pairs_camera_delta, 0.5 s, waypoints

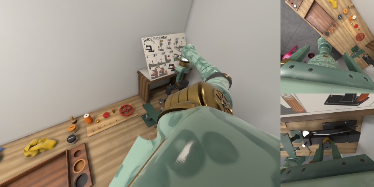R 301 -107 733, -2 75 66, 79 -39 47, 25. L -336 17 105, 0 74 67, 50 -58 64, 110. Base. Head -60 42. Camera 1450, 0 -74 -67

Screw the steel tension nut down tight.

R: position x=+1 y=-1 z=+1 rotation rx=-1.7 ry=+47.6 rz=+41.5 grip=-24 | L: position x=+0 y=+0 z=+0 | base forward=+0 left=+0 turn_left=+0.0
